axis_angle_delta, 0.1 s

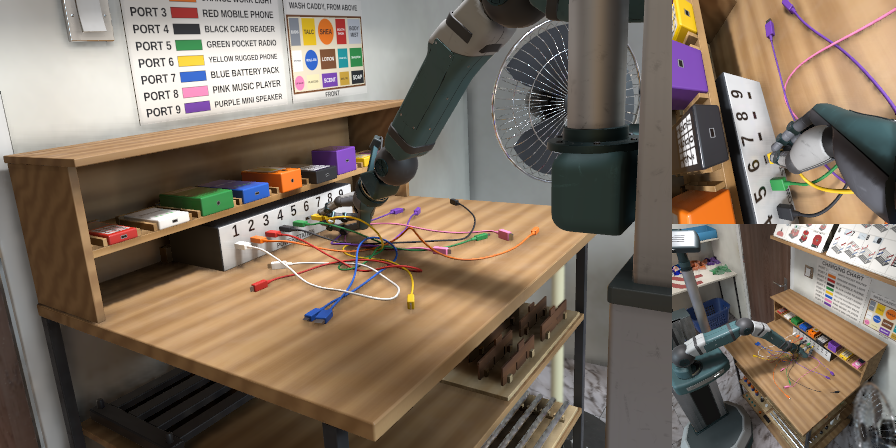R 230 772 830, -19 97 -15, 55 -2 -84, 0, tips 17 40 124, 23 52 124, 6 56 125. Base. Camera -684 9 1117, 75 61 -25, 61 -79 -8

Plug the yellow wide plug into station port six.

position: 0.0 0.1 0.0; thumb: -0.1 1.0 -0.3; index: -0.1 -0.4 -0.1; middle: 0.0 -0.7 -0.3
base: 0.0 0.0 0.0
